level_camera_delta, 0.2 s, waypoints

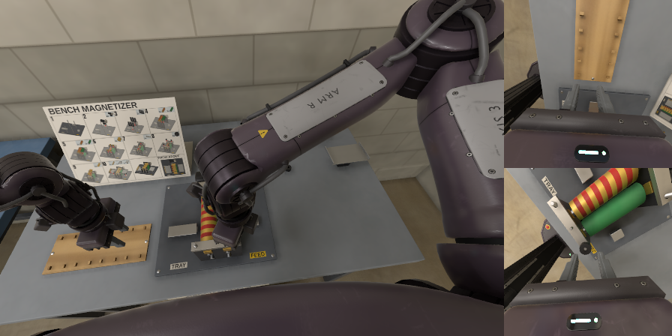R -32 495 165, 0 100 0, 35 0 94, 36. L -357 568 181, 0 100 0, -14 0 99, 33. Base. Camera 1510, 0 81 59, 100 0 0

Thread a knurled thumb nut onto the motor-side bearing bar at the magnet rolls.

R580490510500508500500 L501500500500501500500 B500500500
